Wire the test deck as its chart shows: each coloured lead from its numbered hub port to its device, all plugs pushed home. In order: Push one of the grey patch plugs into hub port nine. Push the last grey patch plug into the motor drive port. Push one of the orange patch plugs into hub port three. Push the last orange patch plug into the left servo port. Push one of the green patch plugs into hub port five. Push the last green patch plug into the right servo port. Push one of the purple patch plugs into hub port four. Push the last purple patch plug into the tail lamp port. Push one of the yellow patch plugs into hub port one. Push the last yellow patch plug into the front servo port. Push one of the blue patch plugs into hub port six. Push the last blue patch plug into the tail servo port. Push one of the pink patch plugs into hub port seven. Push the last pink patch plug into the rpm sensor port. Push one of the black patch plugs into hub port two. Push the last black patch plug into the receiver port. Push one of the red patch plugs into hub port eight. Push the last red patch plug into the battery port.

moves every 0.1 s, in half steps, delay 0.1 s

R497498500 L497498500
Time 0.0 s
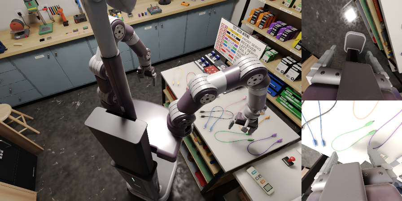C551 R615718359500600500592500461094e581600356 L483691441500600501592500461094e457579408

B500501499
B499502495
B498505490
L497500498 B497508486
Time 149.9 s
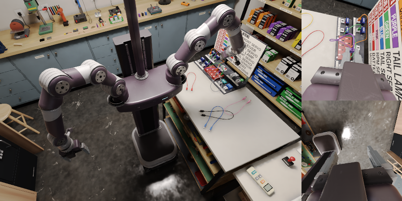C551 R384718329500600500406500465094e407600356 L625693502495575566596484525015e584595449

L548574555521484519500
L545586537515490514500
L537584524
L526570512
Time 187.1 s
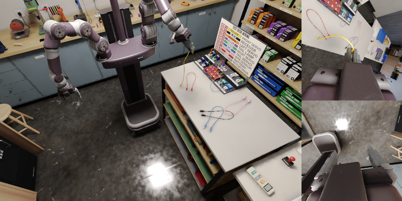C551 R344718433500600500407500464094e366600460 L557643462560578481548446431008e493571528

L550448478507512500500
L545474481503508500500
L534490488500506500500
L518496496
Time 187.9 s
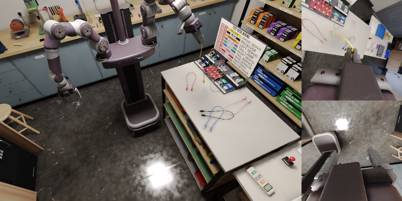C551 R344718433500600500407500464094e366600460 L568631457558579480541450423008e497572524

hold
L502498504
L504498505
hold
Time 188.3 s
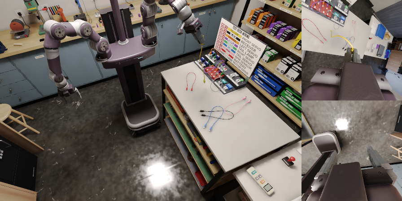C551 R344718433500600500407500464094e366600460 L568631457558579480541450423008e497572524

hold
L500500503
hold
B504501500
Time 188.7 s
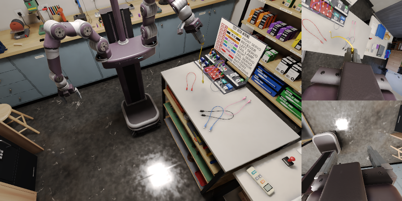C551 R344718433500600500407500464094e366600460 L568631457558579480541450423008e497572524

B515503500
B526504500
B529505500
B520503500
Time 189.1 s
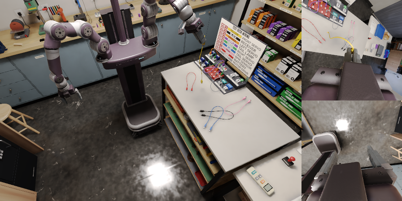C551 R346717429500600499407500464094e369600455 L570630454558579479541450424008e500572519

hold
hold
L489488521498500499500
L498496506
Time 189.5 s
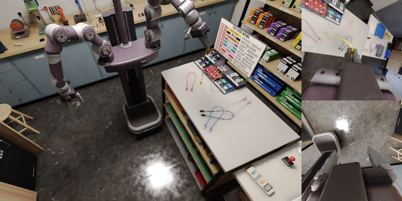C551 R350718423500600500407500464094e371600450 L574631447558579480541451423008e502572516

hold
hold
hold
hold
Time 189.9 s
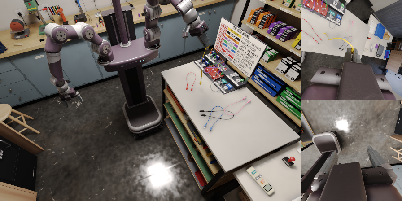C551 R349718423500600500407500464094e371600450 L574631447558579480541451423008e503572515

hold
hold
hold
L523502490502504501500
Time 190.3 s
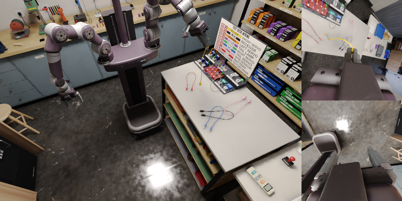C551 R349718424500600500407500464094e371600450 L573631448558579480541451423008e503572515

L547506481505508504500
L569534483505512506500
L576564493508514506500
L558588520509512505500
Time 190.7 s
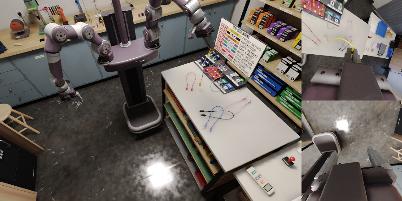C551 R349718423500600500407500464094e371600450 L582634445554582480538455420008e509574509

L537602544512508501500
L529598568516506499500
L528586582520504497500
L530578589522500494500
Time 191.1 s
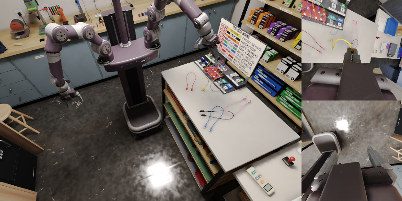C551 R349718423500600500407500464094e371600450 L592655452551585484533463413008e518578505

L535574592523498493500
L535568592523496490500
L535564592525496487500
L533558588525496487500
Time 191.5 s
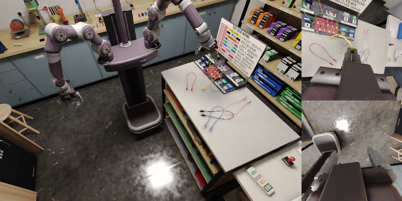C551 R349718423500600500407500464094e371600450 L599671471555584498533476408008e524581505

L533556588525494487500
L533556591524494486500
L535558592523496487500
L534560590520498487500
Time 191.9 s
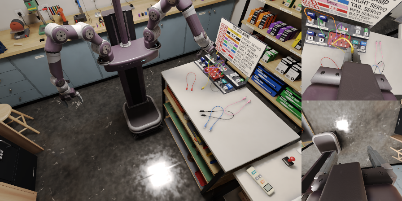C551 R349718423500600500407500464094e371600450 L606684490561577515534491407008e532587504

L534564590516498489500
L533568588510498493500
L531574587506500495500
L529584578
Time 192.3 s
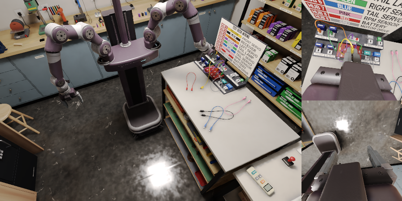C551 R349718423500600500407500464094e371600450 L614698509566571525536500407008e543598507

L525590570
L517588553
L512580537
L507558523
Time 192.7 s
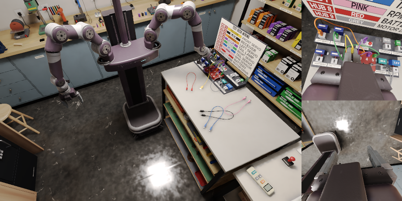C551 R349718423500600500407500464094e371600450 L620717524566570526536501407008e554614514

L502536514
L497518508
L498504503
hold
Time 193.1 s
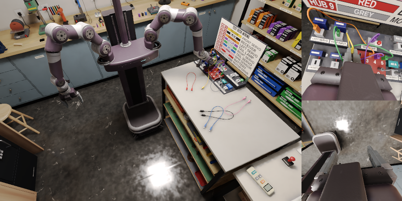C551 R350718423500600500407500464094e371600450 L621727527567570526535501406008e558622516

hold
hold
hold
L498498499
hold
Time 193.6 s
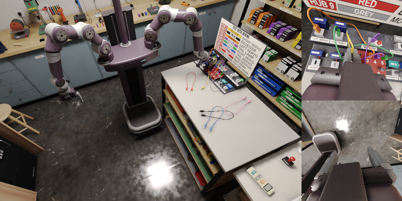C551 R349718423500600500407500464094e371600450 L621727527567570526535501406008e558622516

hold
hold
L501502498
L503508492496498502500
L505516491
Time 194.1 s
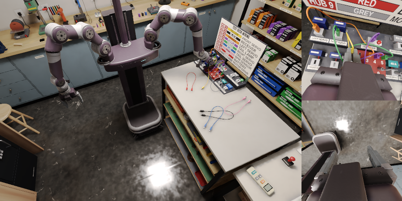C551 R349718423500600500407500464094e371600450 L621727527566570526536500407008e558622516

L501520496
L498524499
L499524502
L499522502
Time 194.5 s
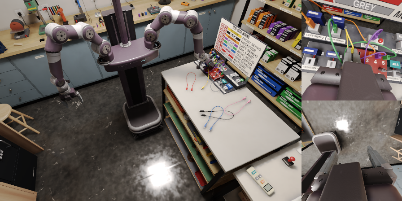C551 R349718423500600500407500464094e371600450 L621731526566571525536499407008e559626515

L499520502
hold
L499514502
L499514502
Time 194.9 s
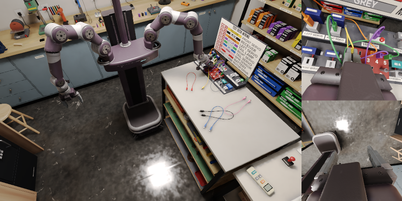C551 R349718423500600500407500464094e371600450 L621733526567570525536499407008e560628515

L499516502
L499518502
L499520502
hold
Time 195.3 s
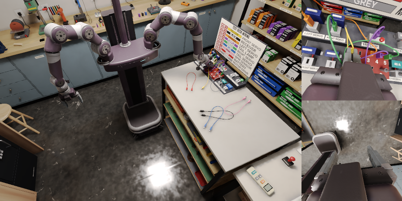C551 R349718423500600500407500464094e371600450 L621733526567569526536499407008e560629514

L499522502
hold
hold
L499514502
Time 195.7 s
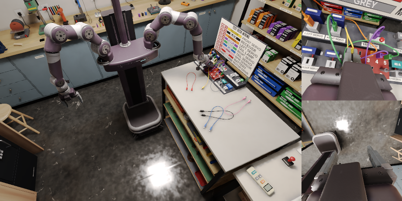C551 R349718423500600500407500464094e371600450 L621733526568569526536499407008e560629514

L502500501
L502496501
hold
L499498502
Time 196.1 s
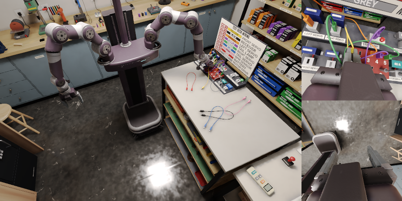C551 R350718423500600500407500464094e371600450 L621733526565571525536500407008e560627515

hold
hold
L500498500500500500510
L500498500500500500508
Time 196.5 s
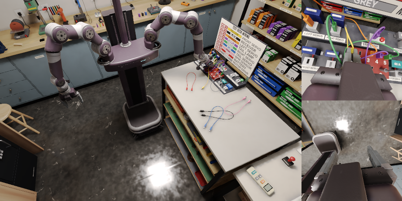C551 R349717423500600500407500464094e371600450 L621733526566571525536499407008e560627515

hold
L499500502
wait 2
L497496500
L487478497
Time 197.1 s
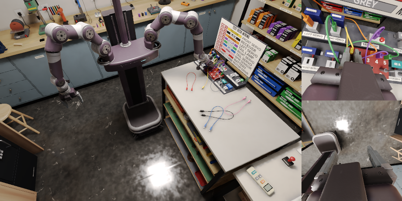C551 R349718423500600500407500464094e371600450 L621733526566571525536499407016e560627515

L472456491
L455432483
L442416473499502502500
L441416459500518507500
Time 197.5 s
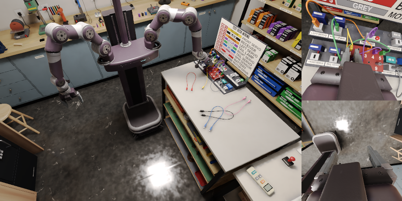C551 R350717423500600500407500464094e371600450 L616724523566571525536499407016e555619513

L445426447499534514500
L454442442497548520500
L461456439495554526500
L467466442496552532500
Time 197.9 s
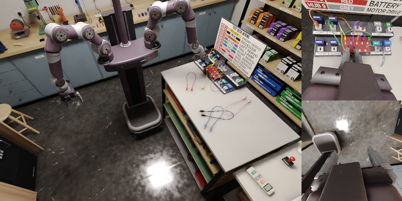C551 R349718423500600500407500464094e371600450 L604709512563577509514500401016e542601514

L472470445493548535500
L474474455493540535500
Re498500499 L474476462494532534500e458518515
L470470444492534534500
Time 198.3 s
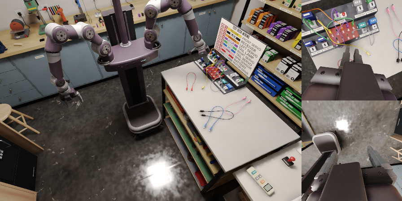C551 R349718423500600500407500464094e371600450 L598702501543589488481496402016e532596518

L464466432493538535500
L460462421500540526500
L458460414508542509500
L458460420512538497500
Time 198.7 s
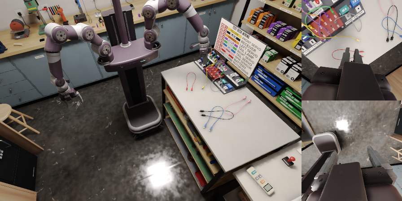C551 R349718424500600500407500464094e371600450 L590696487518596477457487410016e530596516

L461464429515530491500
L472474448512518491500
L482484464506510495500
L493492482501506498500
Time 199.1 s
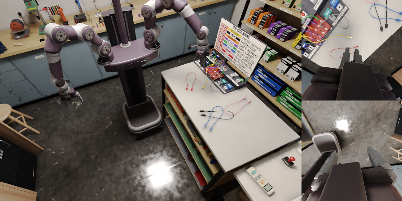C551 R349718423500600500407500464094e371600450 L583688472518597484439498421016e524592509

hold
hold
L499498502
L499500502500500500530
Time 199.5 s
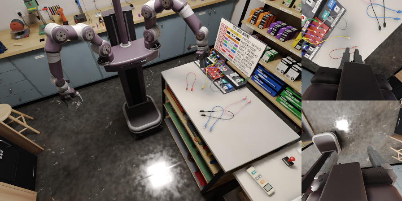C551 R349718423500600500407500464094e371600450 L582688469518597484437500423016e524592508

L503510502506508495500
L506522502515520491500
L508530503521538489500
L509536505528552486500
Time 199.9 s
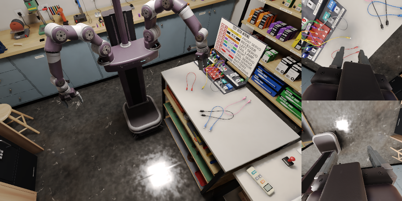C551 R349718423500600500407500464094e371600450 L582690470521597488432506427046e525593507

L509534505528562484500
L509530502525566484500
L508526503521568483500
L508522503515568484500
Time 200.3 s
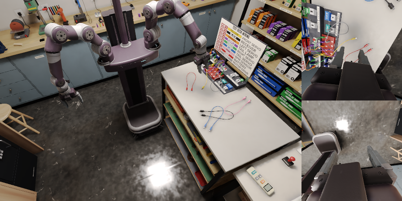C551 R349718423500600500407500464094e371600450 L584697470528596498409525466046e527597502

L506518502509568482500
L505518504505568481500
L505518504501568478500
L505516504501568476500
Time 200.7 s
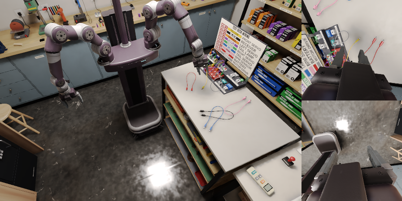C551 R349718423500600500407500464094e371600450 L586702470537592489409539517046e527598503

L506514502498568473500
L504514501495566471500
Re498500499 L504514501493564470500e494536534
Re497500498 L503512502494564468500e505532529
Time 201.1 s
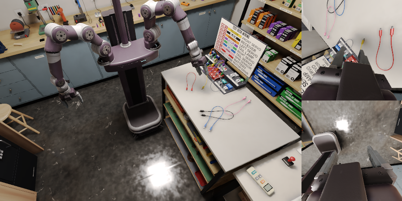C551 R349718423500600500407500464094e371600450 L587706470543585471434552554046e525603509

Re497500498 L506512502492562464500e518532526
L506512502491560463500
Re498500499 L506514502492560461500e536536522
Re497500498 L506514502493558460500e541540522
